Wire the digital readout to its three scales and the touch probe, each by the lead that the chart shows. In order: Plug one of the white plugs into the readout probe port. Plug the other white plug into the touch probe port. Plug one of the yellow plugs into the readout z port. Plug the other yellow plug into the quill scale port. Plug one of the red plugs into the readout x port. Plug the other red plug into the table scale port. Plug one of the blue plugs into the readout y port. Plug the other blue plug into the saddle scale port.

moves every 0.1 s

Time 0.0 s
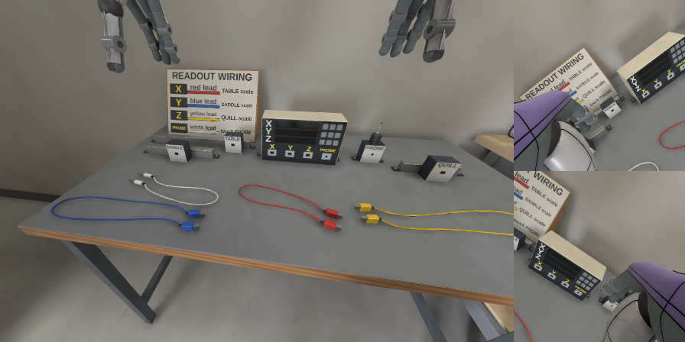C535 R546501322500600500519500598096t515488623i521606624m504606625r487607622e592494259 L459504328500600500481500402096t515512623i521394624m504394625r487393622e399502282

hold
B501502500
B502506501
B505512502
B507518502
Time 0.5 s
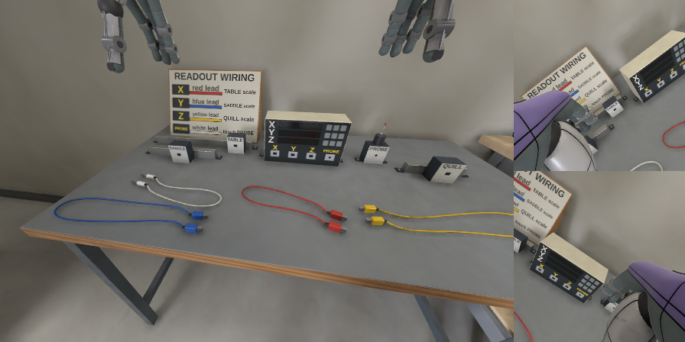C535 R546501322500600500519500598096t515488623i521606624m504606625r487607622e593494259 L459504328500600500481500402096t515512623i521394624m504394625r487393622e399502282

B509523503
B511528504
B512531504
B513534504
B513535505
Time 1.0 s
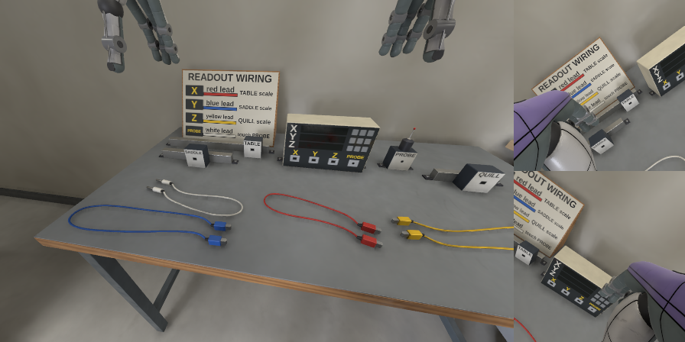C535 R546501322500600500519500598096t515488623i521606624m504606625r487607622e594494258 L459504328500600500481500402096t515512623i521394624m504394625r487393622e401502281

B513535505
B513534505
B512532504
B511529504
B510524503
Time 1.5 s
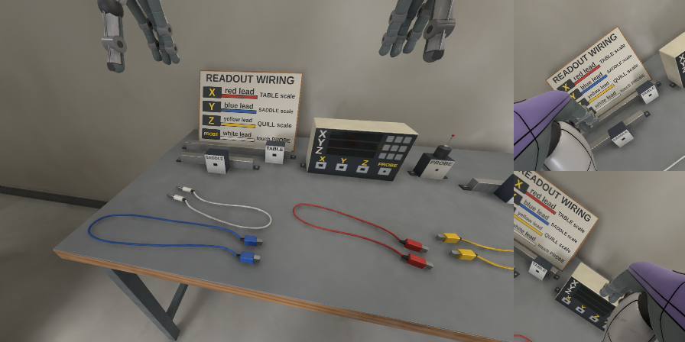C535 R546501322500600500519500598096t515488623i521606624m504606625r487607622e594494258 L459504328500600500481500402096t515512623i521394624m504394625r487393622e401502281

B508519503
B506514502
B503509501
hold
hold
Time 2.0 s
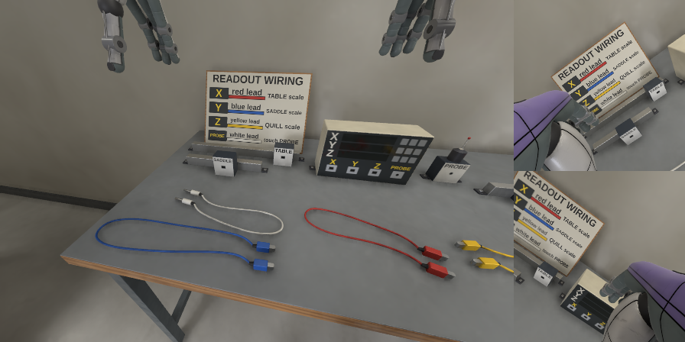C535 R546501322500600500519500598096t515488623i521606624m504606625r487607622e592494259 L459504328500600500481500402096t515512623i521394624m504394625r487393622e399502282

hold
hold
hold
hold
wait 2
Rm500497500
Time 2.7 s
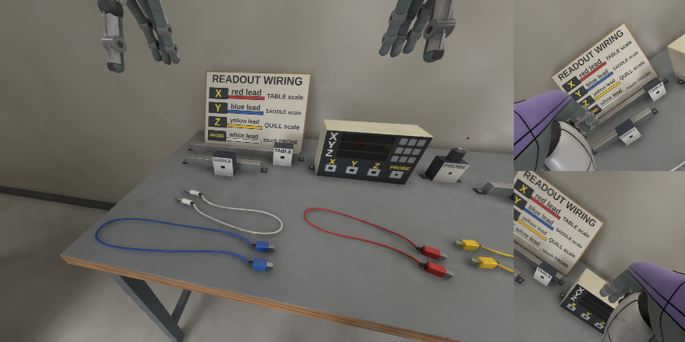C535 R546501322500600500519500598096t515488623i521606624m504606625r487607622e592494259 L459504328500600500481500402096t515512623i521394624m504394625r487393622e399502282

Ri498500500m500480498r500487501
Ri496500500m501453483r500460494
Ri495500500m502445459r502439468
Rm502462454r503450451
Ri498500500m501485468r503477454
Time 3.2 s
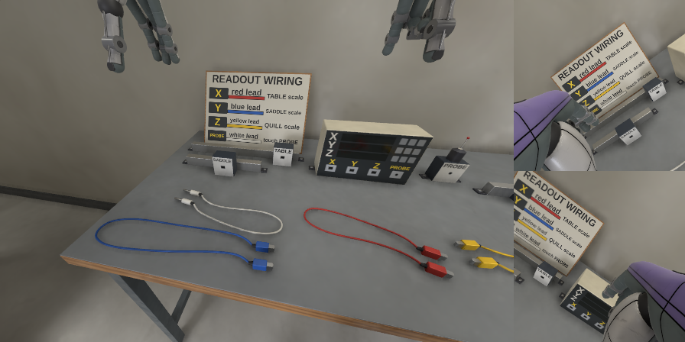C535 R546501322500600500519500598075t515488623i517605624m505550596r488551603e592494259 L459504328500600500481500402096t515512623i521394624m504394625r487393622e399502282

Rr501496475
hold
Rt500501500i500499500r500500497
R495505501500501502500t500506501i500493501
R487511502501502505500t500511501i500488501
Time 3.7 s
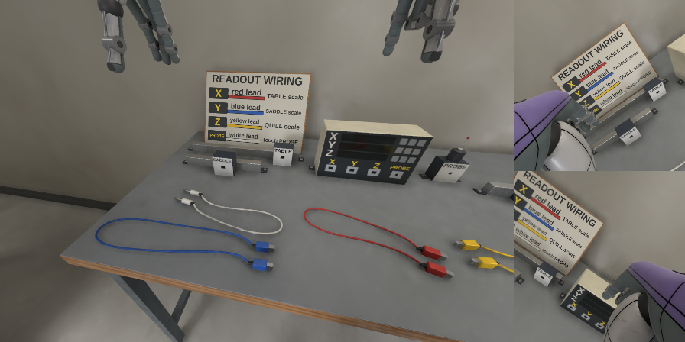C535 R545501322499600500519500598068t515490623i516602624m506543575r490540566e592494259 L459504328500600500481500402096t515512623i521394624m504394625r487393622e399502282

R477518503501502506500t500514500i500485497
R470524505501502505500t500513495i500487491
R465529506501502504500t500510493i500494494
R462531506501502504500i500498495
R461533506501502505500t499502496i499500500
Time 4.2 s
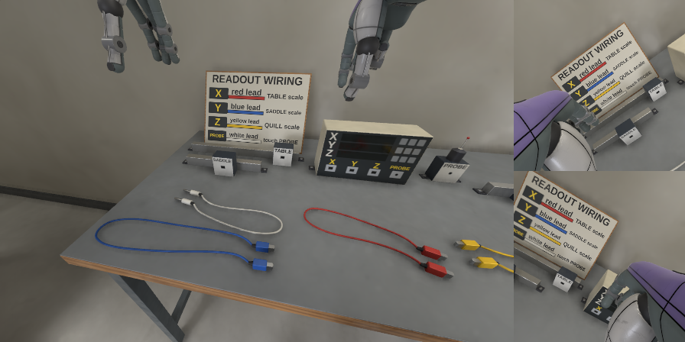C535 R531513324491600502523500597041t515508619i516585618m506543575r490540566e588498266 L459504328500600500481500402096t515512623i521394624m504394625r487393622e399502282

R460533506501502504500t499499499i500499499
R460533506501502504500t498500498i500500499
R461532506501501504500t500500499
R461533505501501504500
R460534505501502503500
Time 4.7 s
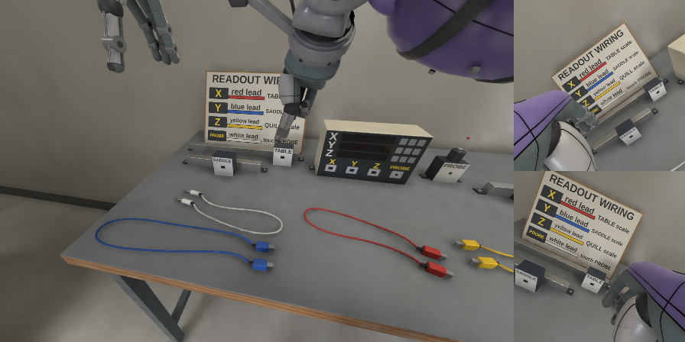C535 R507533328483598504526500596040t514509616i515585616m506543575r490540566e578505276 L459504328500600500481500402096t515512623i521394624m504394625r487393622e399502282

R460534506501502503500
R460534507501501503500e473511515
R462533506502501504500
R462534505502501504500
R462535506501502504500
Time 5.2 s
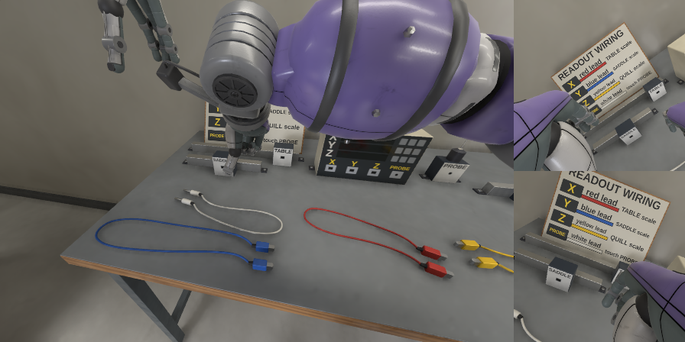C535 R485551331477597507529500596040t515509616i515585616m506543575r490540566e562512285 L459504328500600500481500402096t515512623i521394624m504394625r487393622e399502282

R462535506501502503500
R462535505502502504500
R463535505502502504500
R467534505502502504500
R471533504502502505500
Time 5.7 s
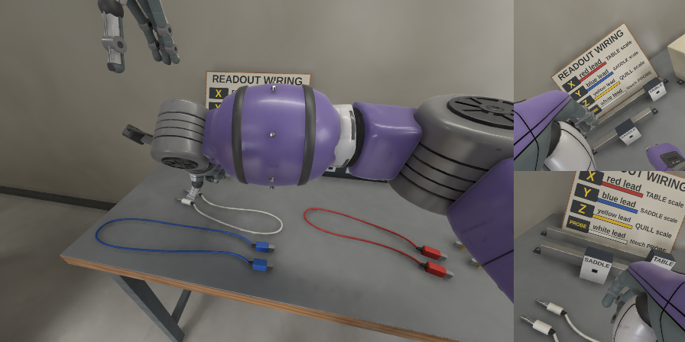C535 R465571334471595510533500594040t515509616i515585616m506543575r490540566e544523289 L459504328500600500481500402096t515512623i521394624m504394625r487393622e399502282

R478528503501501504500e482525502
R485523502501501503500e488527501
R492515501501501502500e494520500
hold
R499501500
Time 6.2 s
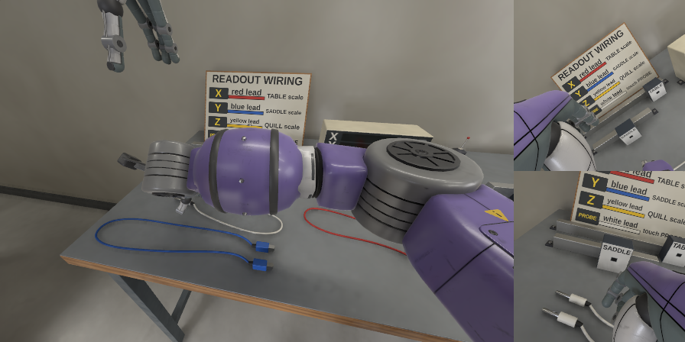C535 R457581335467594512535500594040t515509616i515585616m506543575r490540566e539533290 L459504328500600500481500402096t515512623i521394624m504394625r487393622e399502282

R500500500
R500500500
R494501503
R484503507
R480509508
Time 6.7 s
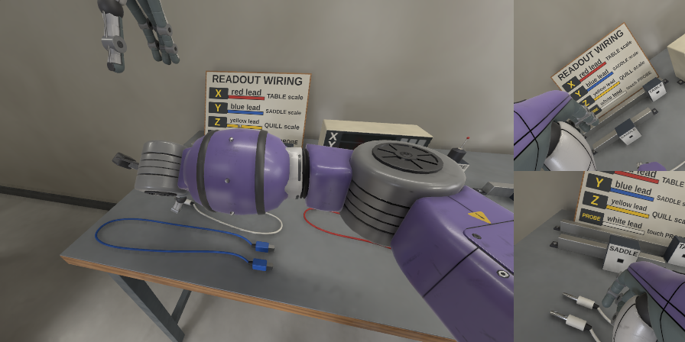C535 R453582337467594512534500594040t515509616i515585616m506543575r490540566e535534290 L459504328500600500481500402096t515512623i521394624m504394625r487393622e399502282

R482516507
R488519505501500501500
R494519502e494516498
R498517501e498518498
R499513500e499515498
